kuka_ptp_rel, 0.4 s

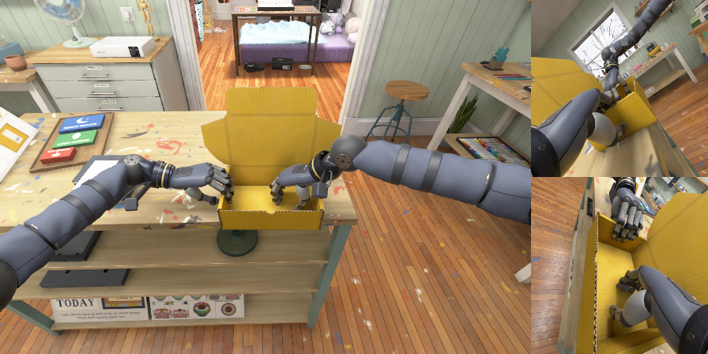R joints 83 39 -92 95 86 -46 -5, 564 -73 19, 1 1 -100, 51 86 1, 38, tips 16 26 123, 21 78 125, 4 80 125, -13 84 122, -28 87 109. L joints 56 39 -59 72 137 -65 -84, 564 95 38, -1 -61 -79, 1 79 -62, 8, tips 16 -38 122, 22 -62 124, 4 -60 124, -12 -62 122, -27 -75 109. Torso joints 624. Base. Head -1 42. Camera 131 -2 503, 75 -1 -67, -2 -100 0

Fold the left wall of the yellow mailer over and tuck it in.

R: PTP_REL {A1 -0.17, A2 -6.27, A3 1.44, A4 -13.25, A5 6.70, A6 -1.31, A7 -9.62}
R: GRIP(65.6)
R: SET_thumb({thumb_x -0.5, thumb_y -6.3, thumb_z -0.3})
R: SET_index({index_x 0.0, index_y 0.7, index_z -0.1})
R: SET_little({little_x 0.1, little_y -1.4, little_z 0.6})
L: PTP_REL {A1 4.80, A2 -7.38, A3 0.69, A4 -16.42, A5 -0.77, A6 -7.10, A7 -3.43}
L: GRIP(0.0)
L: SET_index({index_x 0.2, index_y -1.3, index_z 0.8})
